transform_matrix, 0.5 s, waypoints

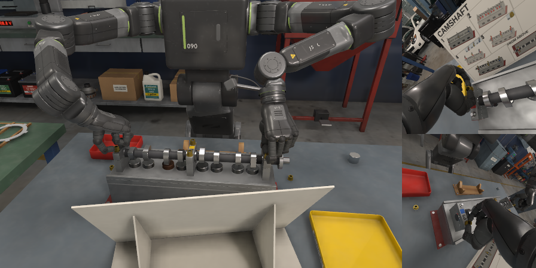R 474 -185 162, 0 1 -100, -70 71 0, 2, tips 18 34 106, 18 57 108, 6 45 62, -11 43 56, -22 42 51. L 470 208 161, 0 -1 -100, -97 -25 1, 2, tips 19 -34 106, 21 -57 109, 7 -45 62, -10 -43 56, -22 -42 51. Base. Camera 1079 128 582, -86 -13 -50, -13 99 -2
right matrix: -0.712 -0.702 0.004 0.474 -0.702 0.712 0.010 -0.185 -0.010 0.005 -1.000 0.162; gripper: 0.002; thumb: 0.018 0.034 0.106; index: 0.018 0.057 0.108; middle: 0.006 0.045 0.062; ring: -0.011 0.043 0.056; little: -0.022 0.042 0.051
left matrix: 0.253 -0.967 -0.004 0.470 -0.967 -0.253 -0.013 0.208 0.012 0.007 -1.000 0.161; gripper: 0.002; thumb: 0.019 -0.034 0.106; index: 0.021 -0.057 0.109; middle: 0.007 -0.045 0.062; ring: -0.010 -0.043 0.056; little: -0.022 -0.042 0.051
base: 0.000 0.000 0.000

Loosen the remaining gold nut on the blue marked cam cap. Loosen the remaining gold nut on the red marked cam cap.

right matrix: 0.367 -0.930 0.005 0.471 -0.930 -0.367 0.001 -0.186 0.001 -0.005 -1.000 0.162; gripper: 0.000; thumb: 0.019 0.044 0.101; index: 0.020 0.047 0.102; ring: -0.011 0.043 0.055; little: -0.021 0.042 0.051
left matrix: 0.989 -0.146 0.003 0.467 -0.146 -0.989 -0.002 0.206 0.004 0.002 -1.000 0.161; gripper: 0.000; thumb: 0.021 -0.044 0.100; index: 0.021 -0.046 0.102; ring: -0.011 -0.042 0.056
